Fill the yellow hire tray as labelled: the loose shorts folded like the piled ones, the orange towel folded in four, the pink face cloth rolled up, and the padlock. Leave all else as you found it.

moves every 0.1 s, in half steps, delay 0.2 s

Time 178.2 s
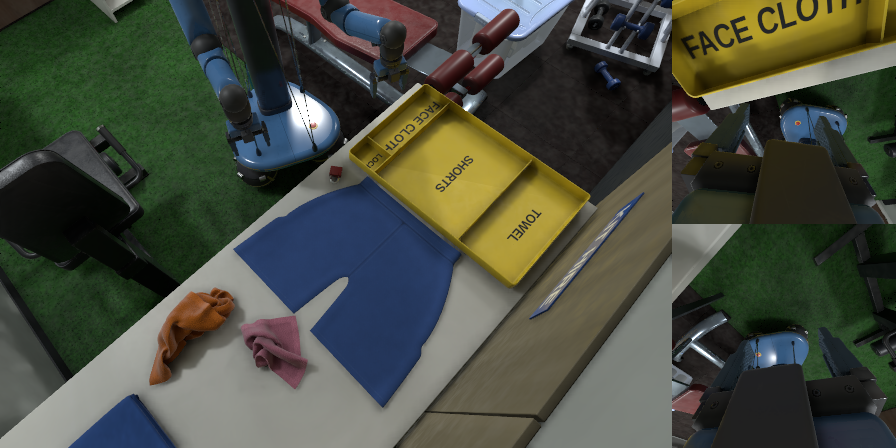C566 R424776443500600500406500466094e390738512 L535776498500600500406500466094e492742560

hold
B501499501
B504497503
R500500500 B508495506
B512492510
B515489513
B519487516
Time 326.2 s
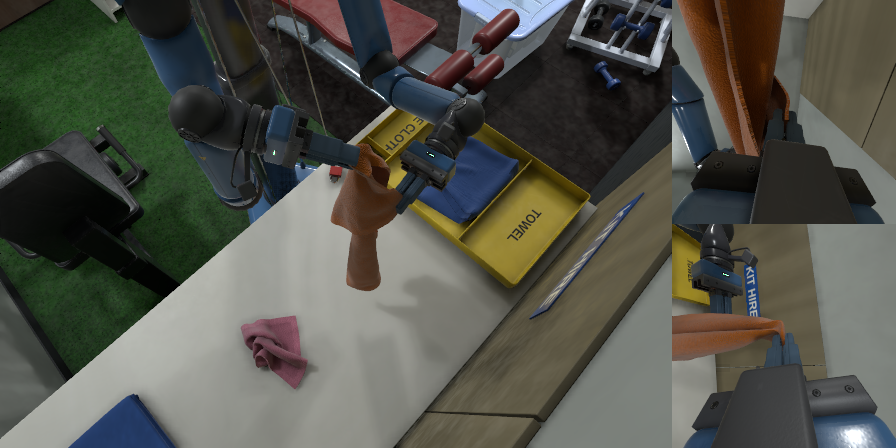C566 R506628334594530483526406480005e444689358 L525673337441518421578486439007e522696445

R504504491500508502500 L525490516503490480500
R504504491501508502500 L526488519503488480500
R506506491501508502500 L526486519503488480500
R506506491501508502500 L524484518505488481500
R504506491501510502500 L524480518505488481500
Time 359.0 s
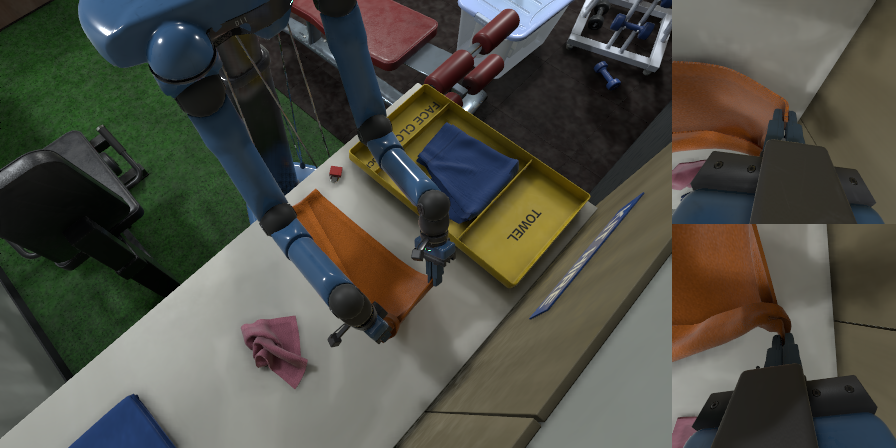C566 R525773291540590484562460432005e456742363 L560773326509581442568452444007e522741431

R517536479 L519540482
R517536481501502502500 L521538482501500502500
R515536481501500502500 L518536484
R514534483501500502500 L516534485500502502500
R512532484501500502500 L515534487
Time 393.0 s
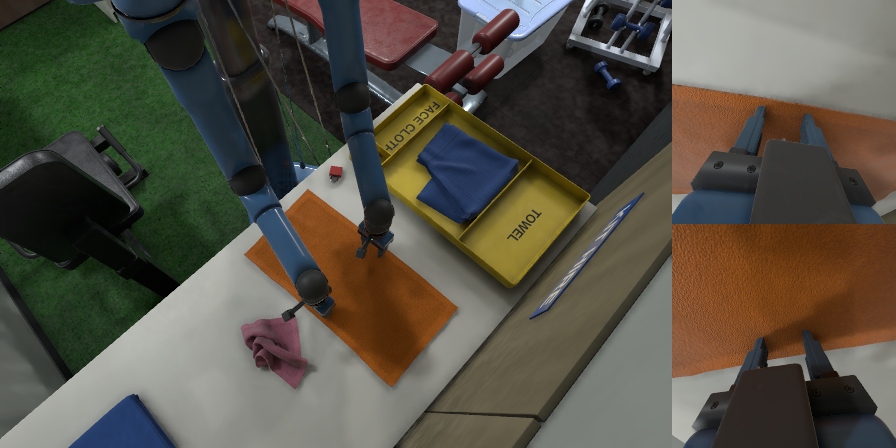C566 R479797317500600499575500434052e437725384 L519797363498600497575500434052e505717440

R500512502502500500504
hold
hold
R500512500502500500493 L500510502500500500493
hold
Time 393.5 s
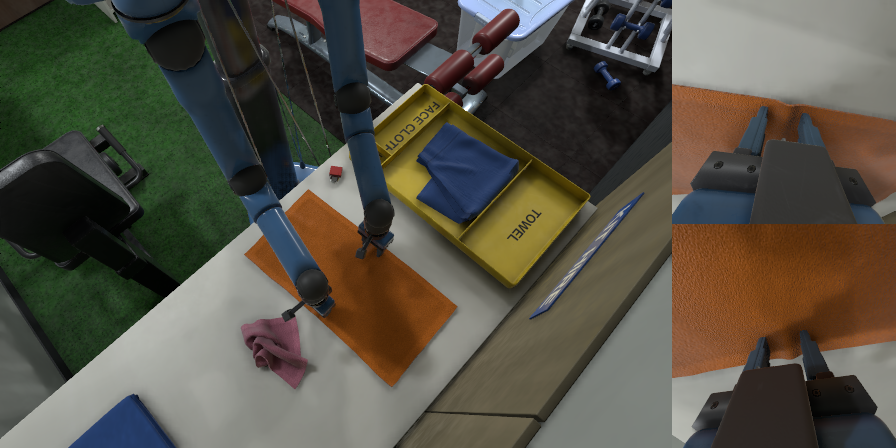C566 R479797317500600499575500433045e437726384 L519797363498600497575500434045e505717439

hold
hold
R498512501
hold
R498512501500500500493 L500510502502500500493
hold
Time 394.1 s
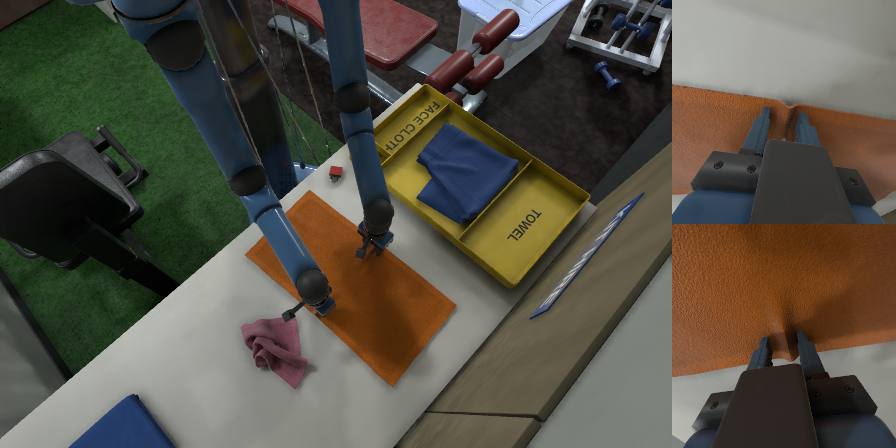C566 R479797317500600500575500433038e437726384 L519797363498600497575499434038e505717440

hold
L500510502500502500504
hold
L500510500501500502500
R500512502502500500494 L500510500501500502493
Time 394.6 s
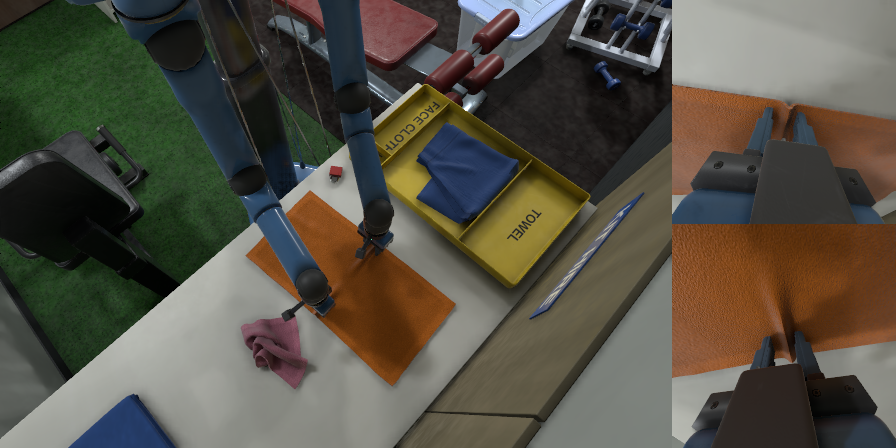C566 R479797317500600499575499433032e437726384 L519797363498600497574499433032e505717440

hold
R500512500502500500494
hold
hold
hold
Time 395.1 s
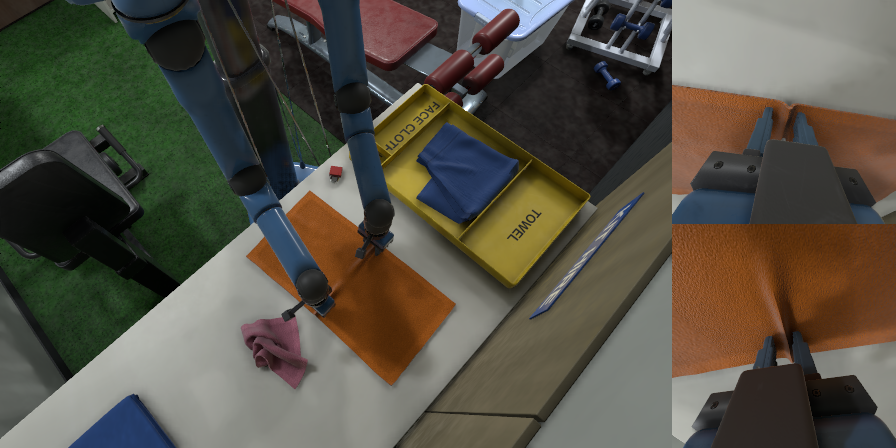C566 R479797317500600500575500433026e437726384 L519797363497600497574500433026e505717440

R498512501502500500492 L500510502502500500493
hold
R498512501500500500493 L500510502500500500493
hold
R500512502502500500494 L501510502502500500495
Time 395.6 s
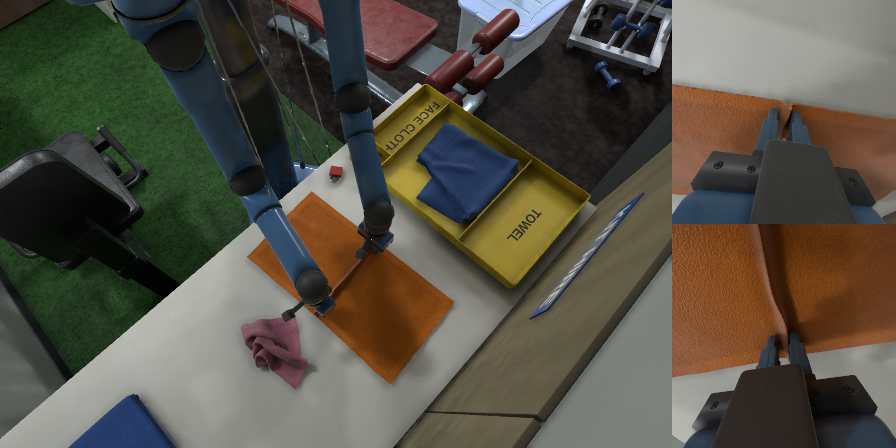C566 R479797317500600500575500433014e437726384 L519797363498600497574500433013e505717440

hold
hold
R498512501
hold
hold
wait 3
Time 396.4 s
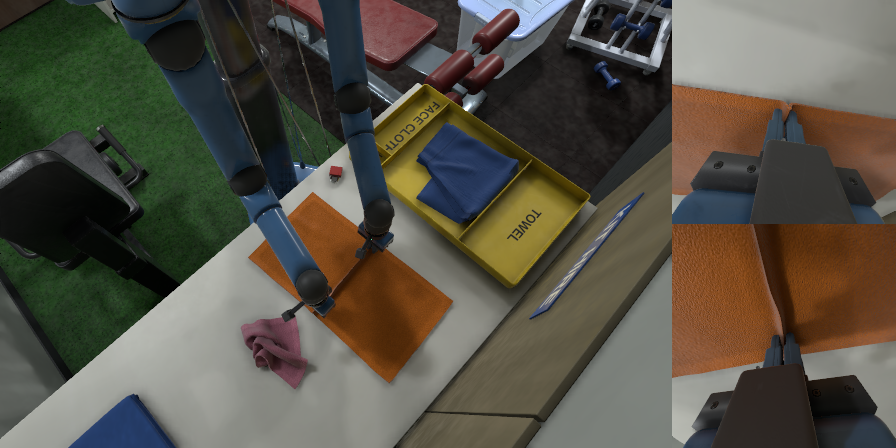C566 R479797317500600500575499433007e437726384 L519797363498600497574500433008e505717440

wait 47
R498508501 L500508502
R500498502 L502498500
R502484500 L504484501
R502474499 L504472499500500500495
R502468499 L504466499
R502466500 L504466499
R504466501 L502468499
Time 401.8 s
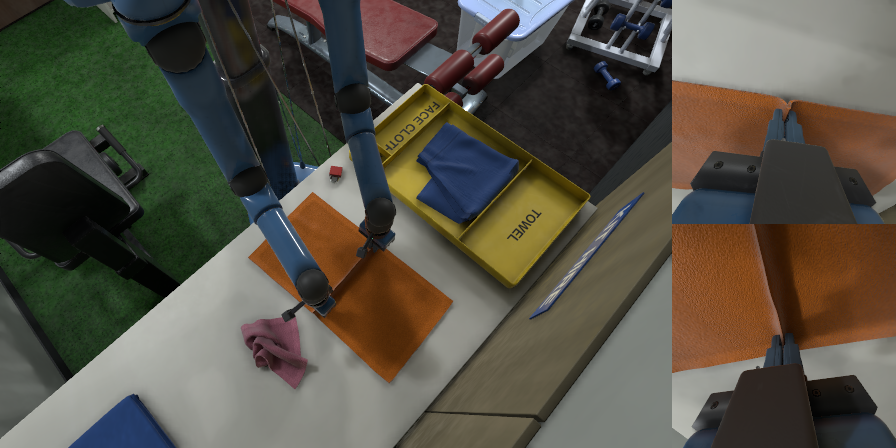C566 R479792317500600500575500433006e437726384 L520792363498600498574500433007e505718441

R504468499 L502470499
R503470497 L505470497
R503470497 L505470497
R502470499 L504470499
R502480500 L502482500
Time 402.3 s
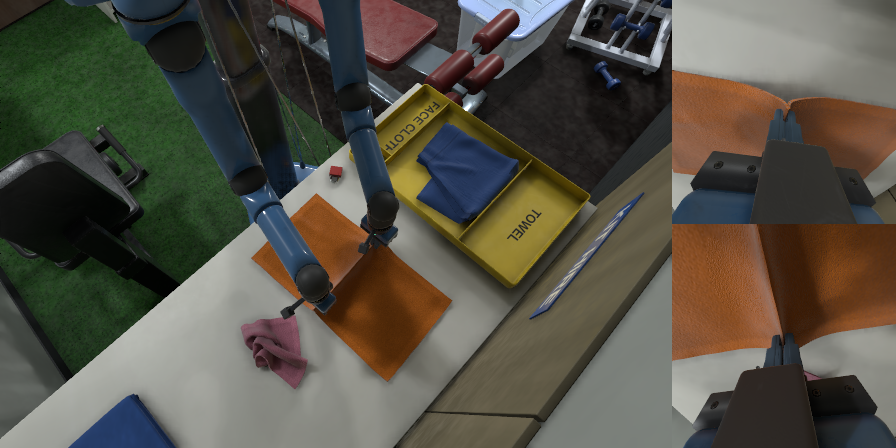C566 R480783317500600500575500433006e437726384 L521783362498600498574500433004e505718441

L500494500
hold
hold
hold
hold
R506476499497502495500 L506476499494500499500
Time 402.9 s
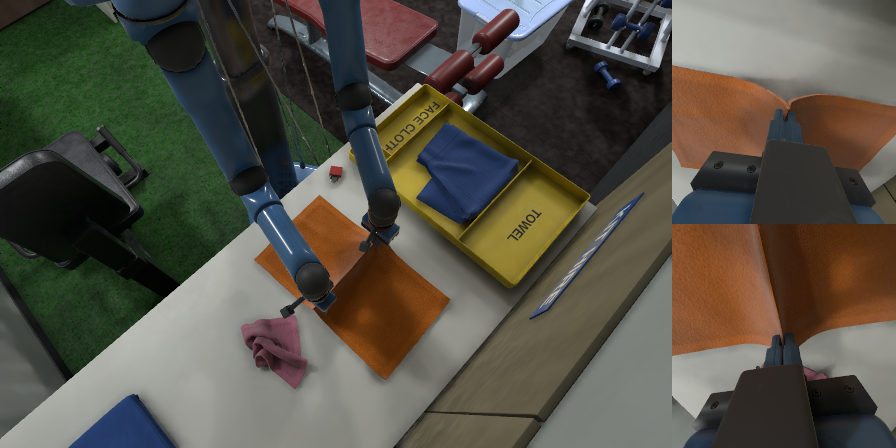C566 R481781317500600500575500433006e437725384 L522781362498600498574500433004e505718441

R513452497494502492500 L513452497491500496500
R515444497492500490500 L517444496489500495500
R515446497492500490500 L517446496489500495500
R515448496492502490500 L520448495489502493500
R518450494492502490500 L520450493491502494500
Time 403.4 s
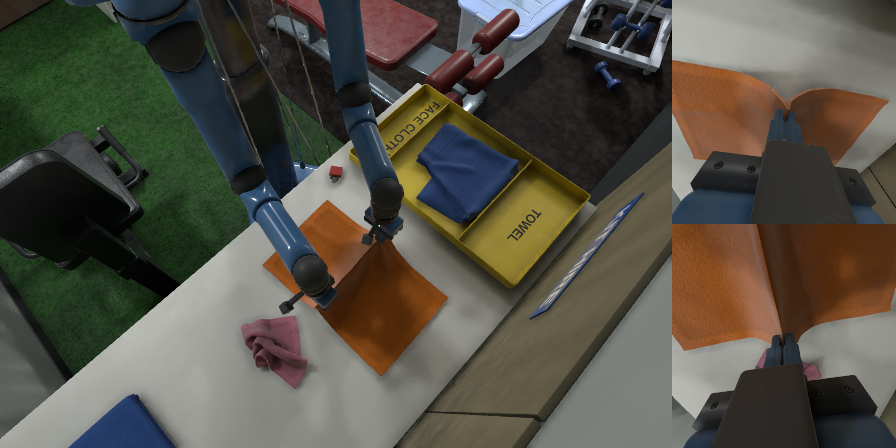C566 R484770316507600495574491433006e437726385 L525770361500599490574493433004e506720444

R518452494492502490500 L521452491491500496500
R518452494492500490500 L521452491489500495500
R520454495494500490500 L520454493489502493500
R520454493494502490500 L520456493489502493500
R520456493492502490500 L521456491491500496500
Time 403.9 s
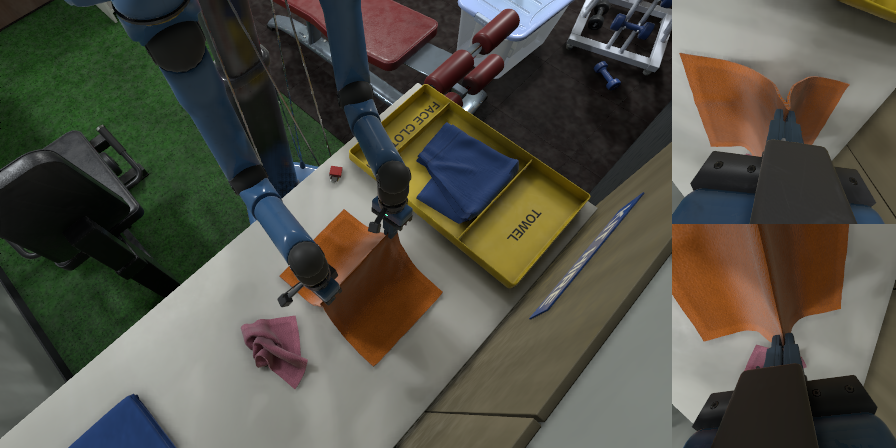C566 R489755314517598487571479433006e438726384 L531755359506598479572482433004e507720445

R520458493492500492500 L523458489491500496500
R523460491494500492500 L523460489489500493500
R523462491494502490500 L523462489489502493500
R523464491494502490500 L525464490491502496500
R523464489494502490500 L526464488491500496500
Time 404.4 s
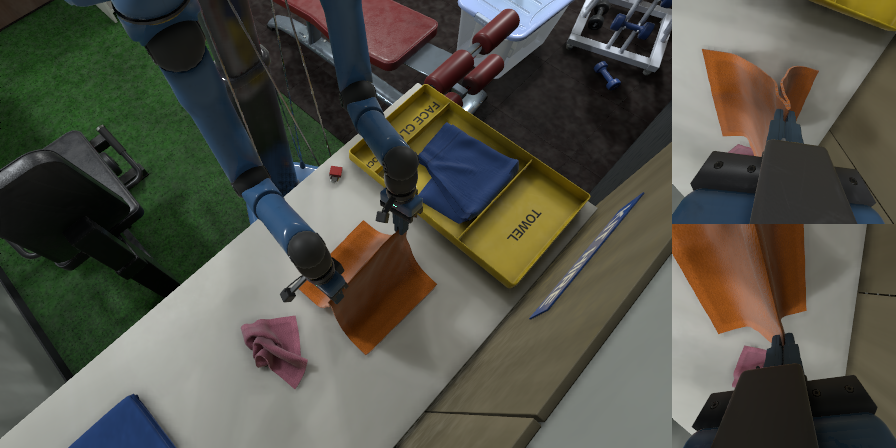C566 R495744312525595480568468434006e440724382 L538744356510595471571472435004e509719444

R524464487492500490500 L526464488489500493500
R523466489492500490500 L526464486491502494500
R525466490494502490500 L528466486491502496500
R526466488494502492500 L528468486491500496500
R528468486494500492500 L528468484491500494500
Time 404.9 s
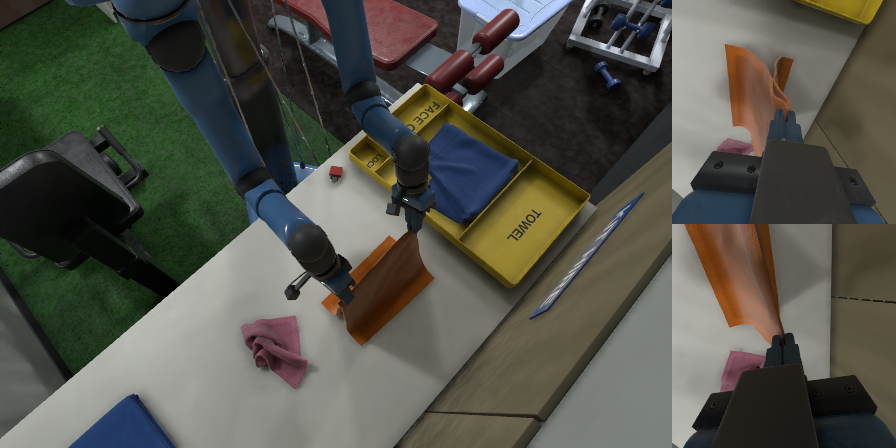C566 R501736309532591475565459435006e442722380 L544736352513592463569465437004e512717441

R528470486494500490500 L528470484491502494500
R528472486494502490500 L530470485491502496500
R528474486494502492500 L531472483491500496500
R528472484494502492500 L531474483491500496500
R528474486494500492500 L530476485491502494500
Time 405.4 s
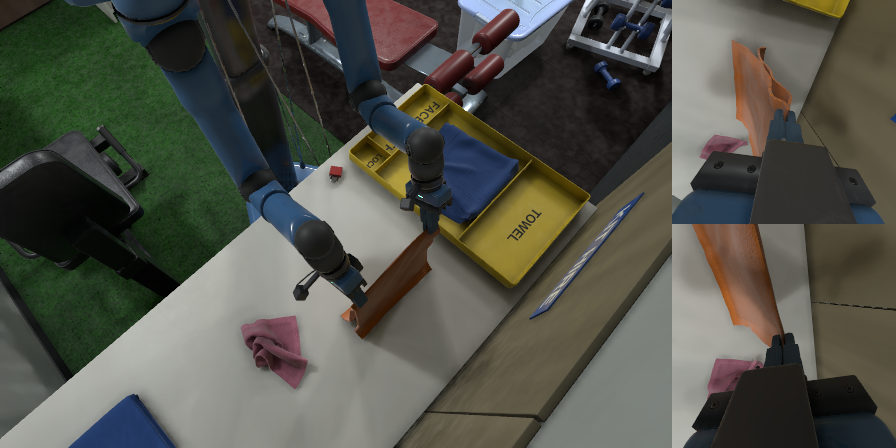C566 R509728305539587469560451437006e446720377 L552728348517588456567457439004e516714439

R516486492497500495500 L519486490
hold
L500498500
hold
hold
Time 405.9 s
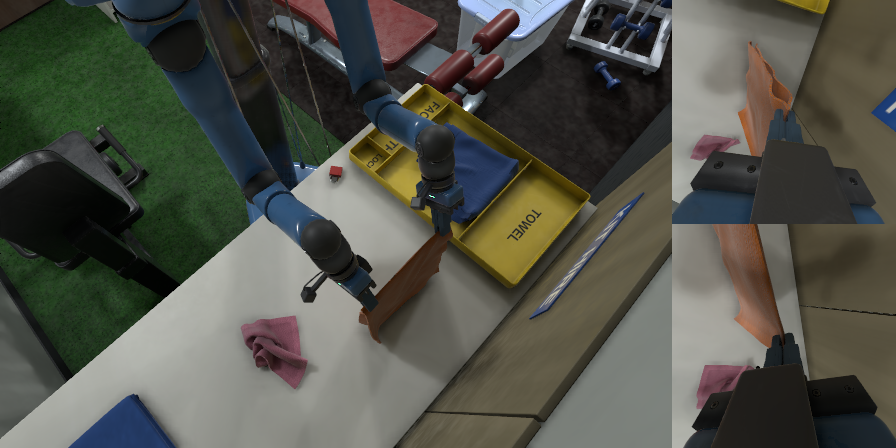C566 R513725302542585467558447438006e448718375 L557725345518586453565454440004e518712437

hold
hold
hold
hold
hold
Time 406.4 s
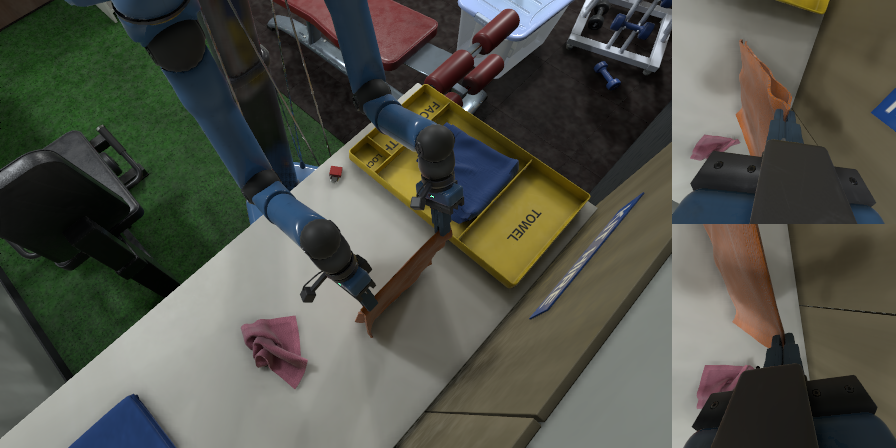C566 R513725303542585467558447438006e448719375 L557725345518586453565454440004e518712437

hold
hold
hold
hold
hold
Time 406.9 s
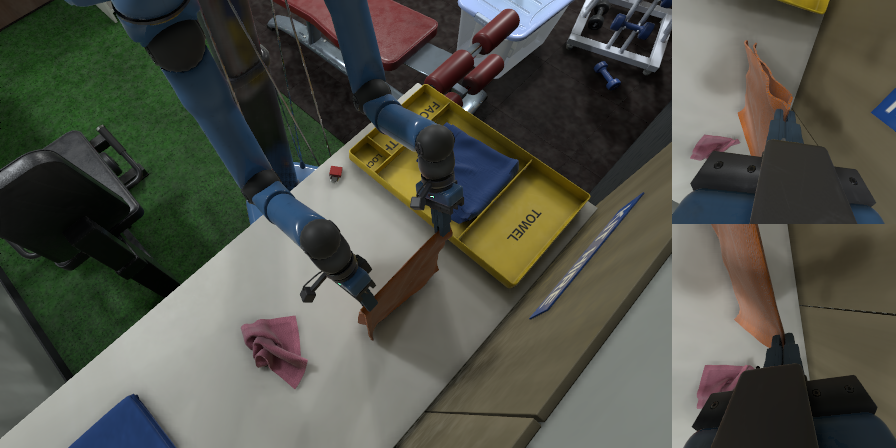C566 R513725303542585467558447438006e448719375 L557725345518586453565454440004e518712437

hold
hold
hold
hold
hold
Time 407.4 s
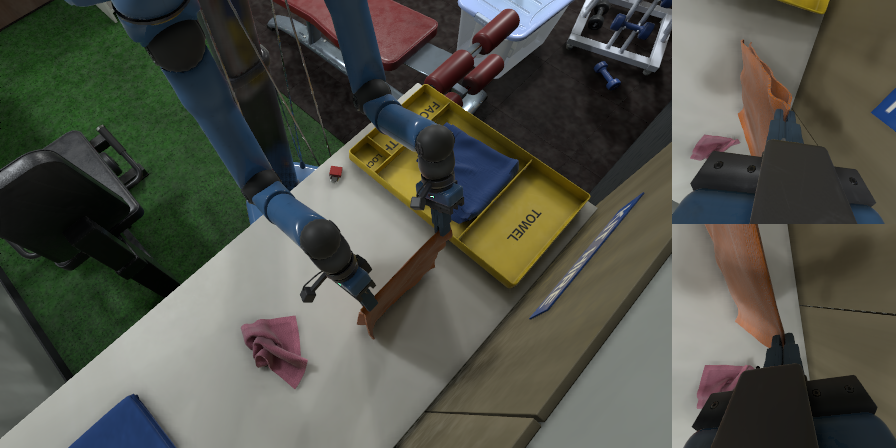C566 R513725303542585467558447438006e448719375 L557725345518586453565454440004e518712437

hold
hold
hold
hold
hold
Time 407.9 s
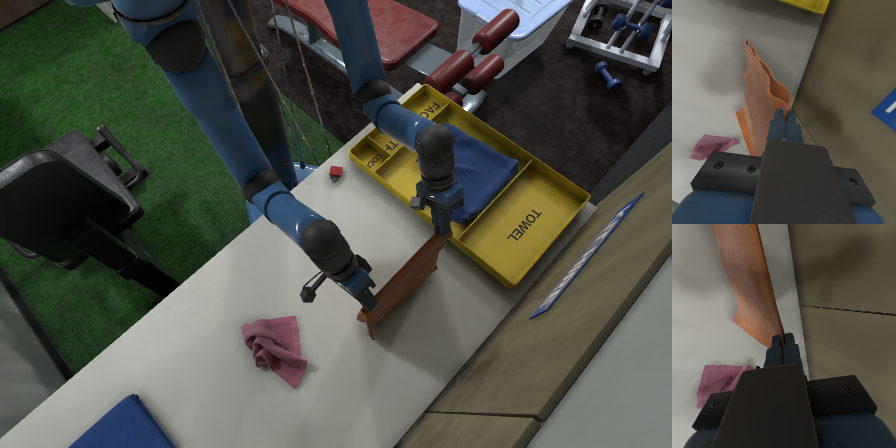C566 R513725303542585467558447438006e448719375 L557725345518586453565454440004e518712437

hold
hold
hold
hold
hold
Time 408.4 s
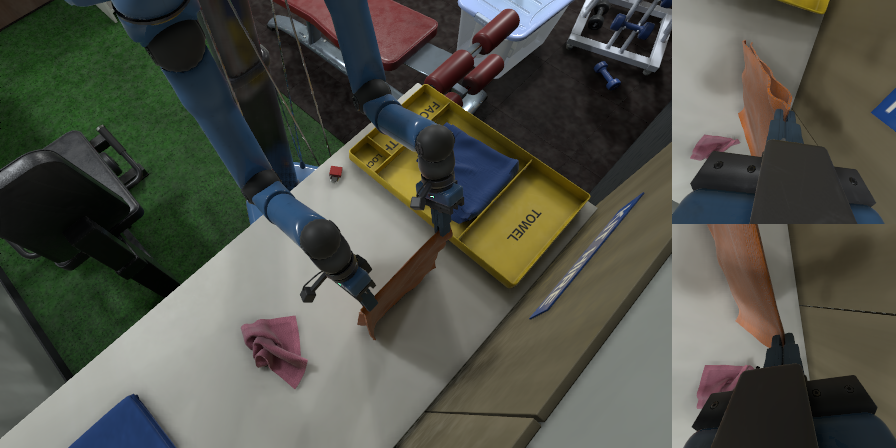C566 R513725303542585467558447438006e448719375 L557725345518586453565454440004e518712437

hold
hold
hold
hold
hold
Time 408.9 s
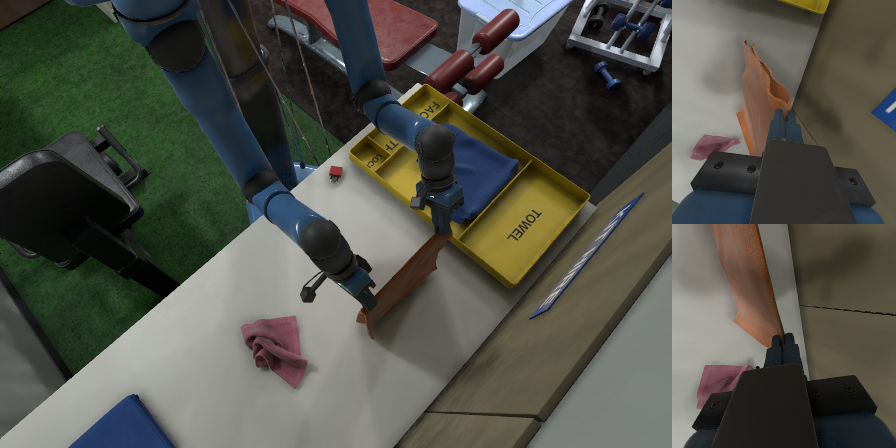C566 R513725303542585467558447438006e448719375 L557725345518586453565454440004e518712437

hold
hold
hold
hold
hold
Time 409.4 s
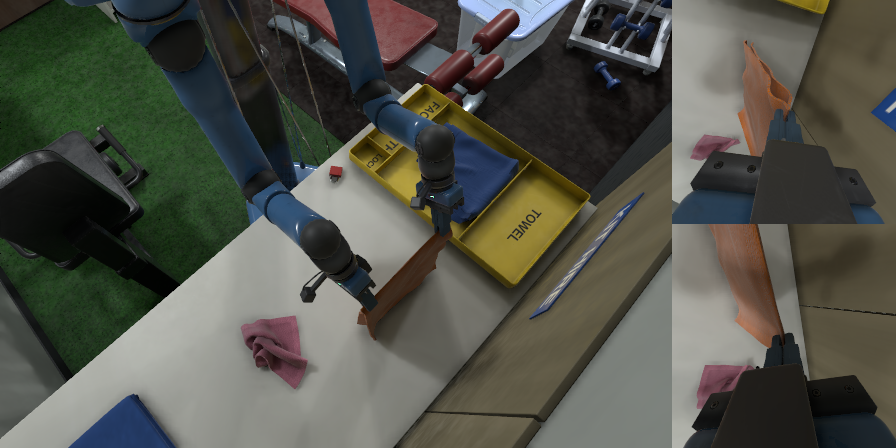C566 R513725303542585467558447438006e448719375 L557725345518586453565454440004e518712437

hold
hold
hold
hold
hold
hold
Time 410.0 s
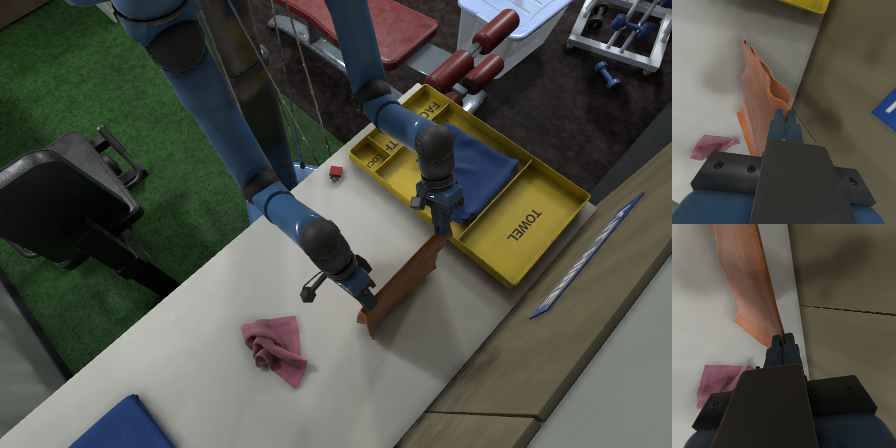C566 R513725303542585467558447438006e448719375 L557725345518586453565454440004e518712437

R492504508 L491502510498500500500
R484508517 L481508518498500501500
R478510523500500502500 L478512523
R477512525 L478512523
R477512525500500502500 L475514525498500500500
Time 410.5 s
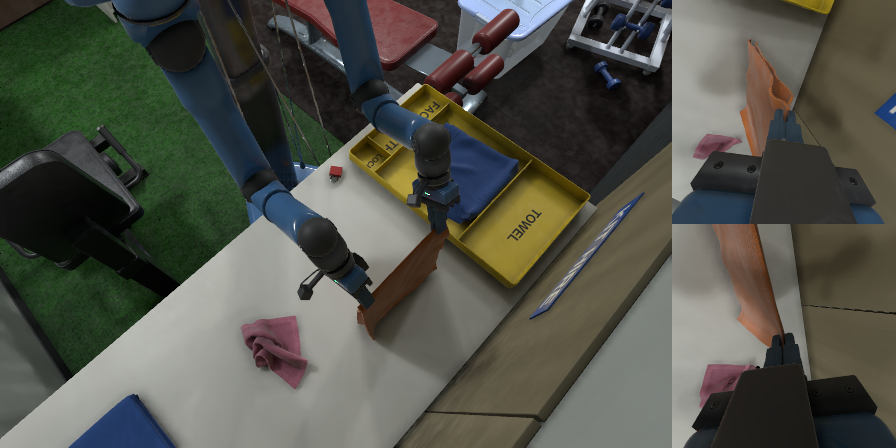C566 R510726305541585467559448438006e445721378 L554726349518586452566454441004e516715440

R474514524 L475514525
R473516526500502502500 L473516526
R470518530 L470518530498500501500
R467518533499500504500 L467518533
R465518535497500503500 L467518535498500500500
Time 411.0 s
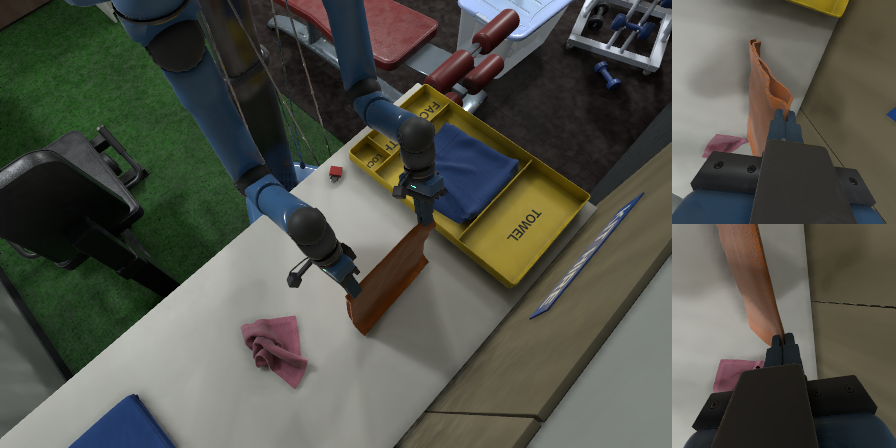C566 R502731314539586466559449438006e440725385 L546731357517585451566453442004e511721449

R464520537497502503500 L464520537497500497500
R464524537 L464522537
R467524535498500501500 L465524535496500499500
R467526533497500503500 L467526533
R470530532497502503500 L470530532498500500500
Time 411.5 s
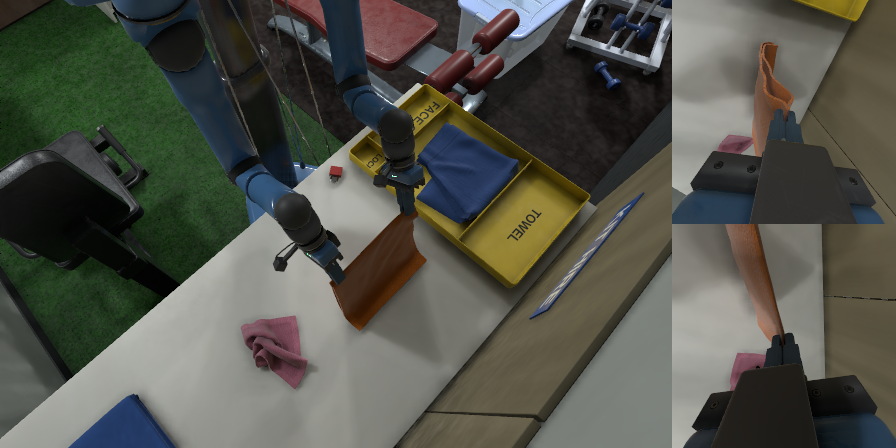C566 R493737323537586464560448439006e431730397 L536738366518584449566451443004e504727461

R470532530498502501500 L470532530497500497500
R470536530498500501500 L472538530
R470540530497500503500 L471540528498500500500
R473544528495502503500 L473542528498500500500
R473546526 L473544528496500499500
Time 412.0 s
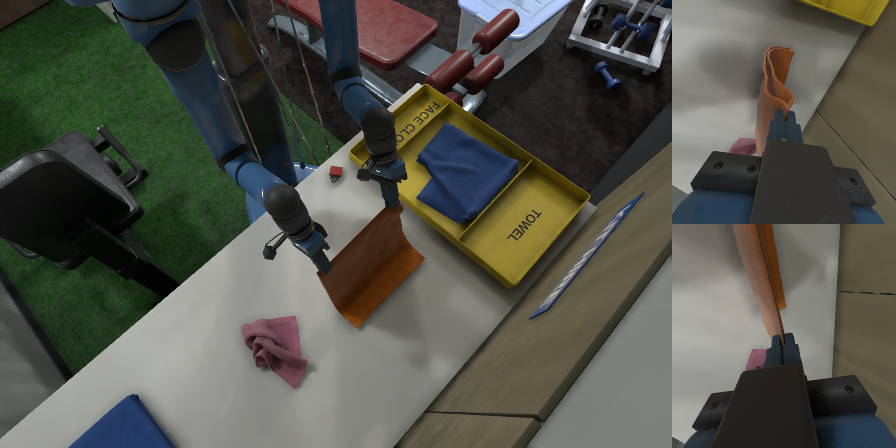C566 R485746331535586462561449440006e421732410 L529747374519583448565450443004e499731475

R473546526498500501500 L473546526
R473546526496502501500 L475546527
R475546527496502501500 L475546527498500500500
R475544525498500501500 L475544525496500499500
R476542523498500501500 L476542523
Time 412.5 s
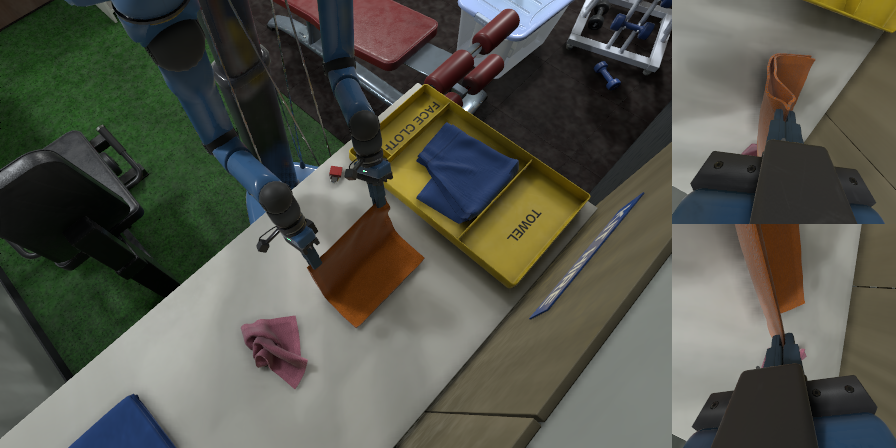C566 R477761339533585458561447441006e411732423 L521761382519582446565448445004e495733488

R476540523498502501500 L476540523
R478540523498502501500 L478540523499500498500
R478540523496500501500 L478540522
R478540523496500501500 L478540522498500500500
R478540522 L480540522
